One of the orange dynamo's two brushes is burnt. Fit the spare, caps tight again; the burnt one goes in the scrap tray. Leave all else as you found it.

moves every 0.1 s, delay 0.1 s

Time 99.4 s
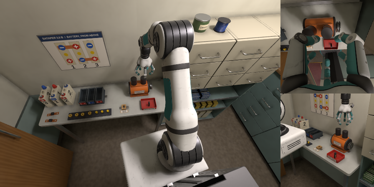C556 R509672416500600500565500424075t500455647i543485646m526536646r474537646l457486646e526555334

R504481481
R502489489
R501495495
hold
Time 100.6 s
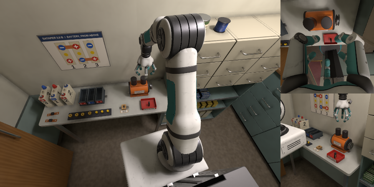C556 R510665409500600500565500424075t500455647i543486646m526536646r473537646l457486646e528547325

done
